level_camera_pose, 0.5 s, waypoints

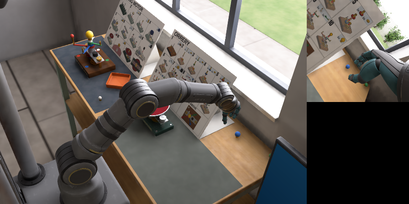R 283 899 919, 0 100 0, 71 1 71, 34, tips 13 15 104, 20 62 105, 6 63 105. Base. Camera 1043, 0 66 75, 100 0 0
R571725480500600500571501571034t500500500i500500500m500500500 B500500500

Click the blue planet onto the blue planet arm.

R586749489500600500567500574035t500500499m500499500
